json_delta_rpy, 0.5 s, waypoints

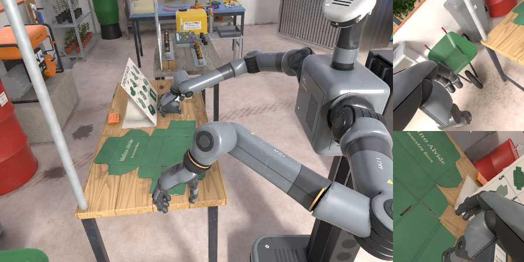R 658 -466 899, -17 -25 -95, 99 -5 -16, 72, tips 17 2 124, 28 90 125, 6 92 125, -17 92 121. L 532 333 1102, -8 1 -100, -100 2 8, 48, tips 17 -16 123, 27 -80 125, 6 -82 125, -16 -81 121. Base. Camera 451 849 1655, 5 -83 -55, -100 -4 -3

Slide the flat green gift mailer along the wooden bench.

{"right": {"position": {"x": 7.1, "y": -15.7, "z": -11.1}, "rotation": {"roll": -0.3, "pitch": -0.5, "yaw": 0.1}, "grip": 0.76, "thumb": {"thumb_x": 0.1, "thumb_y": -0.8, "thumb_z": -0.2}, "index": {"index_x": 0.1, "index_y": 0.3, "index_z": 0.0}, "ring": {"ring_x": -0.4, "ring_y": -0.2, "ring_z": 0.0}}, "left": {"position": {"x": 52.2, "y": -92.6, "z": -66.9}, "rotation": {"roll": -0.3, "pitch": 2.3, "yaw": -0.8}, "grip": 0.55, "thumb": {"thumb_x": 0.0, "thumb_y": 4.3, "thumb_z": -0.1}, "index": {"index_x": 0.0, "index_y": -1.1, "index_z": 0.0}, "middle": {"middle_x": 0.0, "middle_y": 0.6, "middle_z": 0.0}, "ring": {"ring_x": -0.3, "ring_y": 0.4, "ring_z": 0.0}}}
